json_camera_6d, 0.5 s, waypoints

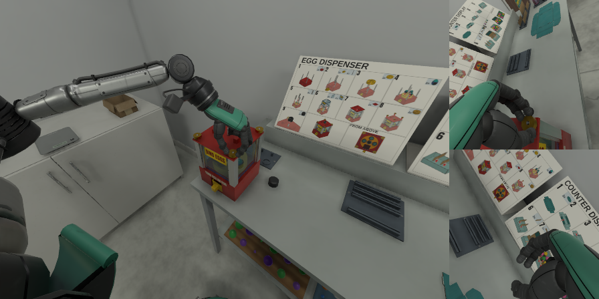R 580 77 196, 4 76 65, 17 -64 75, 26, tips 15 26 124, 24 68 125, 7 68 125, -10 40 66, -21 39 59. L 21 2 429, 6 76 65, -98 -7 17, 17, tips 16 -31 124, 24 -63 125, 6 -63 125, -10 -41 58, -21 -40 53. Base. Head 25 34. Camera 1308, -5 -76 -65
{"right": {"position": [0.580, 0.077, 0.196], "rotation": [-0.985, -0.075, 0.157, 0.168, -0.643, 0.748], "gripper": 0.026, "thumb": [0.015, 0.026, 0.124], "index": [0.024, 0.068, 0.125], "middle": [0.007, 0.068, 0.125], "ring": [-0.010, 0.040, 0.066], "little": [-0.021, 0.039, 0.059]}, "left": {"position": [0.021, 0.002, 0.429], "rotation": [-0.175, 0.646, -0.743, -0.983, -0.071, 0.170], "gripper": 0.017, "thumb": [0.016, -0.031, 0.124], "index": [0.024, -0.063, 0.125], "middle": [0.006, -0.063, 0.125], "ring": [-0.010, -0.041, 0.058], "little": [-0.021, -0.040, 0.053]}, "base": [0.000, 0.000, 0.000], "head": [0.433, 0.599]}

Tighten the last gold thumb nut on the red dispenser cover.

{"right": {"position": [0.581, 0.077, 0.196], "rotation": [-0.984, -0.074, 0.160, 0.170, -0.642, 0.748], "gripper": 0.026, "thumb": [0.015, 0.026, 0.124], "index": [0.024, 0.067, 0.125], "middle": [0.007, 0.068, 0.125], "ring": [-0.010, 0.040, 0.066], "little": [-0.021, 0.039, 0.059]}, "left": {"position": [0.021, 0.004, 0.429], "rotation": [-0.606, 0.544, -0.580, -0.793, -0.360, 0.491], "gripper": 0.000, "thumb": [0.019, -0.063, 0.110], "index": [0.021, -0.049, 0.119], "middle": [0.005, -0.048, 0.118], "ring": [-0.010, -0.041, 0.057], "little": [-0.021, -0.041, 0.051]}, "base": [0.000, 0.000, -0.001], "head": [0.431, 0.599]}
